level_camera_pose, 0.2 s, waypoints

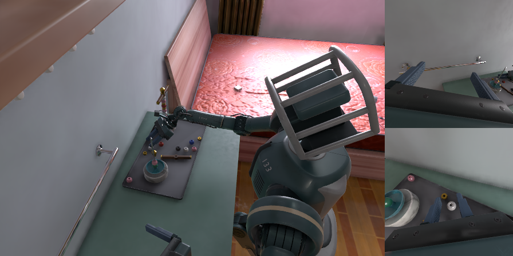R -209 931 918, -72 61 -33, -41 0 91, 37. L -134 612 263, -86 14 49, 51 16 85, 110. Base. Camera 1769, 0 68 74, 100 0 0
R448733480428561467459500591037 L466653316414514549551516585110 B500500500

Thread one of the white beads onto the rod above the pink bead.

R448738480428561467459500591037
